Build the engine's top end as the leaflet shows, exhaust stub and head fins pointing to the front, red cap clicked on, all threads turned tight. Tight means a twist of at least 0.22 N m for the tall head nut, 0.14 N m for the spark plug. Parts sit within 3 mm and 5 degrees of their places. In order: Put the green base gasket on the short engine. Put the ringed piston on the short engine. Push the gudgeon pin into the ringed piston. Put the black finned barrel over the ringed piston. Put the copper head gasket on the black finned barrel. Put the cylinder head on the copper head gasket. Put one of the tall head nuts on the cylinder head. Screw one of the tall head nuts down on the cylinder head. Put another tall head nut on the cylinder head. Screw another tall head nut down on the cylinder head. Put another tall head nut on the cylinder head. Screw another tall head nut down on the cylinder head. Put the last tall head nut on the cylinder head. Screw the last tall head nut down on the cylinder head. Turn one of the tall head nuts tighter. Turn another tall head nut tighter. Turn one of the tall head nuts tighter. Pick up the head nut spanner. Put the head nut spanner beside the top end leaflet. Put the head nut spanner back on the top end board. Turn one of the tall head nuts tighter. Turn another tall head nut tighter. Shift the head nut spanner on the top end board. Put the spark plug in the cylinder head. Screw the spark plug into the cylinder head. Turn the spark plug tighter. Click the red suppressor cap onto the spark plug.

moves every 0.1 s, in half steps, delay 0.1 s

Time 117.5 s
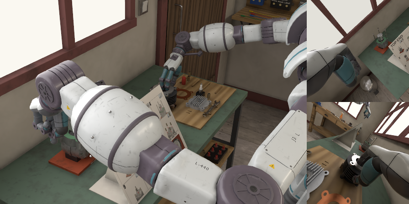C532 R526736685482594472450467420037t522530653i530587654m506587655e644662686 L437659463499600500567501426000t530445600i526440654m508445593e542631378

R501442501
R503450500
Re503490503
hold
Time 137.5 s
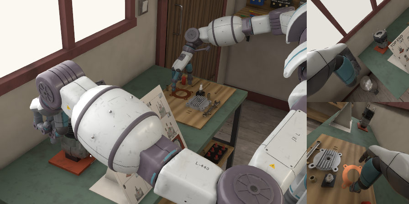C532 R544744705507599491425499433065t521500653i522616655m508554593e653652690 L437659463499600500567500426000t530445600i526440654m508445593e542631378

R499510499501464499500
R501510499501464499500e457514497
R501510499501466499500
R500510500501474499500
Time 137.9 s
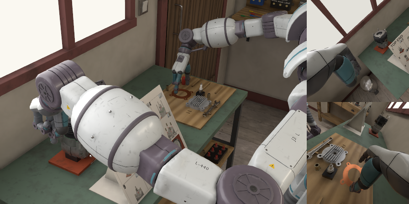C532 R544746705508599493445499416065t521500653i522616655m508554593e645656689 L437659463499600500567500426000t530445600i526440654m508445593e542631378

R499514499501482499500
R500522500
R500524500
R500516500
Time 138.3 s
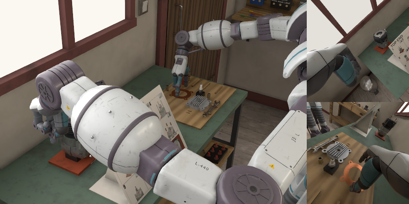C532 R544750705510599495455500411065t521500653i522616655m508554593e639659688 L437659463499600500567500426000t530445600i526440654m508445593e542631378

hold
R500502500
hold
hold
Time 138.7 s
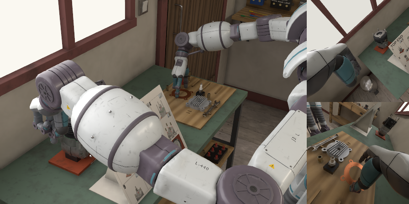C532 R544751705510599495455500411065t521500653i522616655m508554593e639660687 L437659463499600500567501426000t530445600i526440654m508445593e542631378

hold
R500504500
hold
R501506499
R503504500
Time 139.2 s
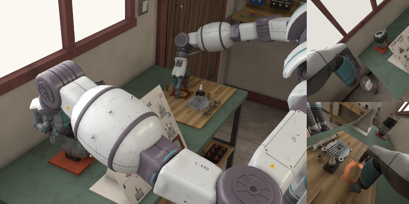C532 R544752705510599495455500411065t521500653i522616655m508554593e638660687 L437659463499600500567500426000t530445600i526440654m508445593e542632378

R503504500
R500504500
hold
hold
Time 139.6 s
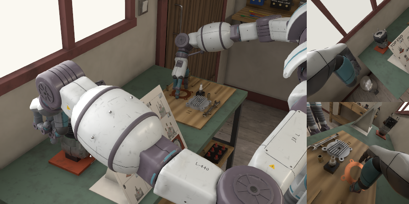C532 R544753705510599496455500411065t521500653i522616655m508554593e639660687 L437659463499600500567501426000t530445600i526440654m508445593e542631378

hold
Rt500504500i500497500
Rt500507500i500493500
R501504501t500510500i500490500
Rt500513500i500488500
R500506500t500513500i500487500
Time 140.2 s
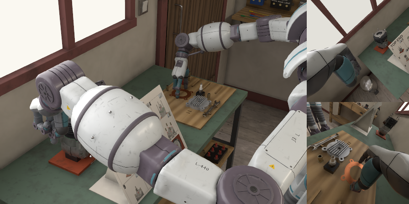C532 R544753705510599495454500411058t521504653i522610654m508554593e639660687 L437659463499600500567501426000t530445600i526440654m508445593e542631378

Rt500512500i500487500
R500506500t500511500i500499500
Rt500507500i501492500m500500498
R500504500t501517499i502483499m500499496
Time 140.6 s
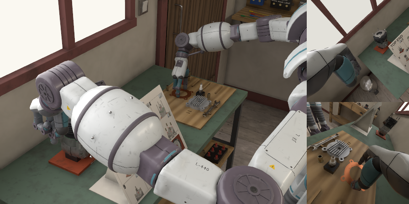C532 R544752705510599495454500411048t521511653i521605654m508554593e638660687 L437659463499600500567501426000t530445600i526440654m508445593e542632378

Rt502523498i503475498
Rt501524498m500500496
Rm500500496
Rm500500496
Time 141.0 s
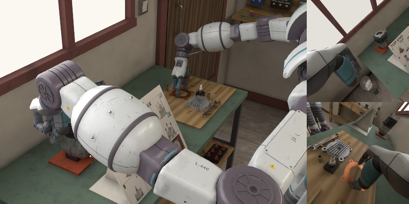C532 R544752705510599495454500411048t522510653i522604655m508554589e639660687 L437659463499600500567501426000t530445600i526440654m508445593e542632378

Rm500500496
hold
Rm500500496
hold
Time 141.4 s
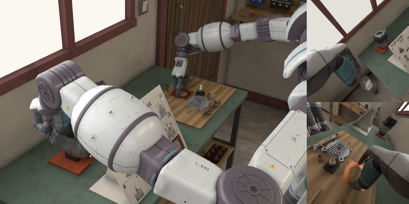C532 R544752705510599495454500411048t521510653i522604655m508554584e639660687 L437659463499600500567501426000t530445600i526440654m508445593e542631378

Rm500500496
hold
R500498500
R500496500m500502499
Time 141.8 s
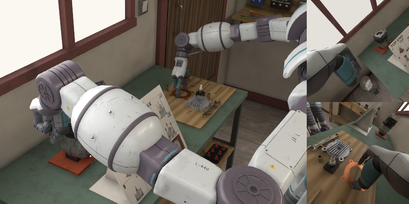C532 R544752705510599495454500411048t521510653i522603655m509554580e639660687 L437659463499600500567501426000t530445600i526440654m508445593e542631378

R500488500
R498476496
R497468495
R497468495
